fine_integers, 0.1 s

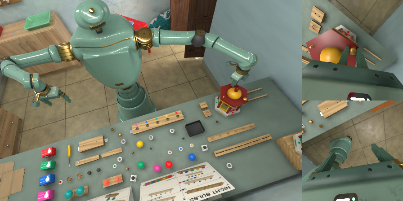R 338 -320 309, -1 0 -100, 0 -100 0, 110. L 310 767 179, 1 0 -100, -53 84 0, 23. Base. Camera 858 261 1042, -51 -4 -86, 11 99 -11
33754,-31954,30922,-31369,-34,154,11000,31040,76714,17912,-8725,30093,16,2270,0,0,0

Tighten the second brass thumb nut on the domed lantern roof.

33725,-31955,30929,-31366,-34,153,11000,31077,76724,17867,-8855,30059,18,3770,1,-1,1
